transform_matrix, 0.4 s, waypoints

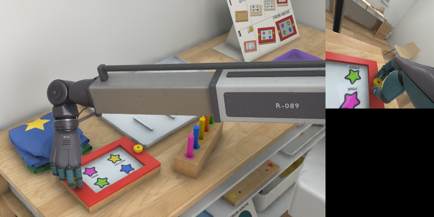R 611 388 52, -1 -1 -100, -80 60 0, 20, tips 15 29 121, 24 63 123, 6 65 123, -8 31 76, -18 32 69. Base. Camera -114 811 842, 58 -59 -56, -70 -72 3
matrix: -0.599 -0.801 -0.010 0.611 -0.801 0.599 -0.008 0.388 0.013 0.003 -1.000 0.052; gripper: 0.020; thumb: 0.015 0.029 0.121; index: 0.024 0.063 0.123; middle: 0.006 0.065 0.123; ring: -0.008 0.031 0.076; little: -0.018 0.032 0.069
base: 0.000 0.000 0.000

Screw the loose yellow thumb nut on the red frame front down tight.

matrix: -0.983 -0.182 -0.007 0.612 -0.182 0.983 -0.003 0.389 0.008 -0.001 -1.000 0.052; gripper: 0.005; thumb: 0.016 0.041 0.117; index: 0.023 0.055 0.122; middle: 0.006 0.060 0.120; ring: -0.008 0.029 0.071; little: -0.016 0.031 0.062
